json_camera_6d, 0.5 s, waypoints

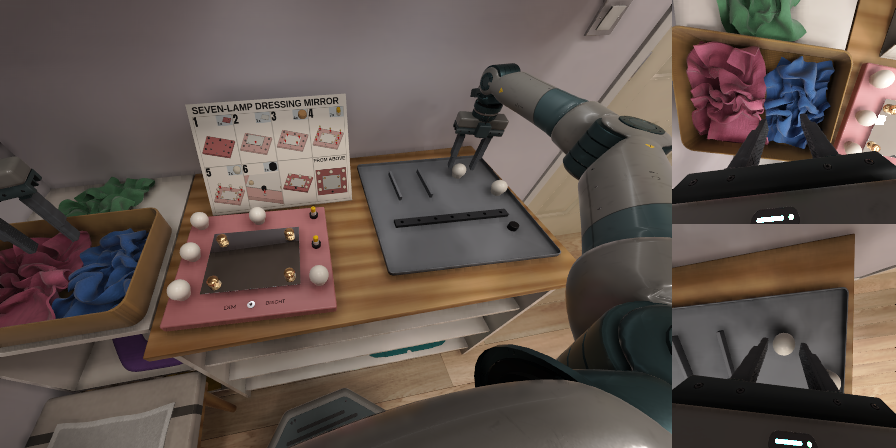R 415 -197 852, 0 65 76, 99 10 -8, 58. L -570 31 517, 0 65 76, 90 -33 29, 60. Base. Head -19 49. Camera 569, 0 -65 -76
{"right": {"position": [0.415, -0.197, 0.852], "rotation": [0.130, -0.750, 0.649, 0.991, 0.101, -0.082], "gripper": 0.058}, "left": {"position": [-0.570, 0.031, 0.517], "rotation": [-0.434, -0.683, 0.587, 0.901, -0.327, 0.286], "gripper": 0.060}, "base": [0.000, 0.000, 0.000], "head": [-0.331, 0.856]}

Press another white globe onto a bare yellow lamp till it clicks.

{"right": {"position": [0.415, -0.185, 0.867], "rotation": [0.130, -0.750, 0.648, 0.991, 0.101, -0.082], "gripper": 0.058}, "left": {"position": [-0.571, 0.031, 0.518], "rotation": [-0.435, -0.681, 0.589, 0.900, -0.330, 0.283], "gripper": 0.060}, "base": [0.000, 0.000, 0.000], "head": [-0.331, 0.856]}
